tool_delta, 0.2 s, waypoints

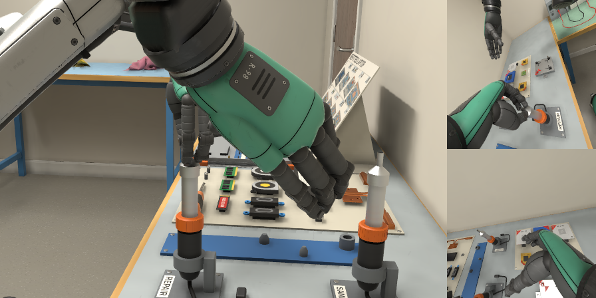R 48 130 477, 3 66 75, 89 33 -32, 96, tips 15 -12 123, 21 106 124, 4 106 125, -13 107 122, -28 104 102. L -42 198 702, 1 100 -2, -37 2 93, 5, tips 15 -37 123, 23 -57 125, 6 -57 122, -10 -41 62, -21 -39 57. Camera 402, 0 26 97, 100 -2 0

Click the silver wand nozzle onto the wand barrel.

R501502500500500500500 L501503516497502500497t500497500i500500500m500500502r500500500l500500500
